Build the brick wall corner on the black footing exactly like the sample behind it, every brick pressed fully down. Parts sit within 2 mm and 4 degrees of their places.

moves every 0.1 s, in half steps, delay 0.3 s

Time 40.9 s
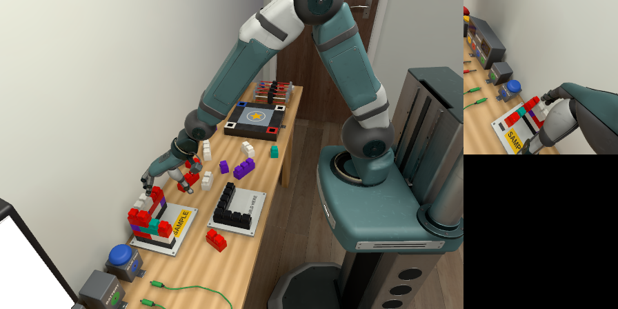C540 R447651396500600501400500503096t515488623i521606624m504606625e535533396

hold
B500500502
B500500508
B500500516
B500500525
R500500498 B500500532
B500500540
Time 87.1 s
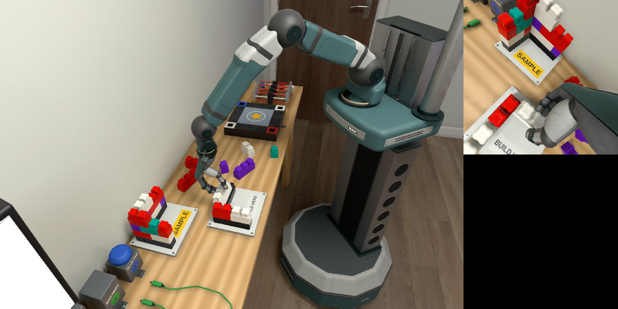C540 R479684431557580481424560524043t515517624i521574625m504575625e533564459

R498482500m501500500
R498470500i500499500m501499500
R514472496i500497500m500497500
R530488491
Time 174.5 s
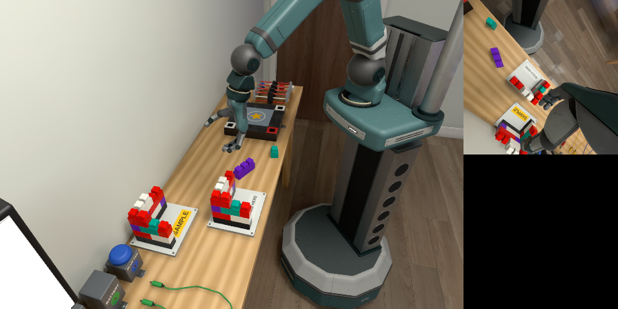C540 R482629429423563507558574467071t515504624i521590625m504590625e572531468

done
